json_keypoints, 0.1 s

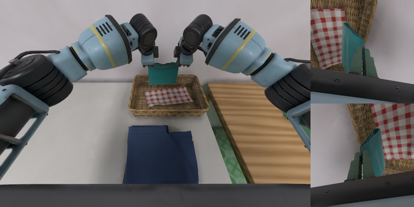R 711 -119 246, 53 9 -85, -85 -1 -53, 4. L 705 24 248, 53 -7 -85, 85 0 53, 4. Base. Head 0 50. Camera 192 0 545, 64 0 -77, 0 -100 0
{"right": {"points": [647.6, -130.4, 347.6, 721.0, -119.2, 252.6, 700.3, -119.4, 239.7]}, "left": {"points": [642.3, 32.1, 349.7, 715.7, 23.6, 254.4, 695.3, 23.5, 241.7]}, "base": [0.0, 0.0, 0.000], "head": [-0.002, 0.872]}

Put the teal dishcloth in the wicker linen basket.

{"right": {"points": [666.4, -131.0, 330.0, 740.0, -119.9, 235.1, 719.6, -120.1, 222.3]}, "left": {"points": [661.1, 31.6, 332.8, 733.7, 23.0, 237.1, 716.8, 22.9, 226.4]}, "base": [-0.1, 0.1, 0.000]}
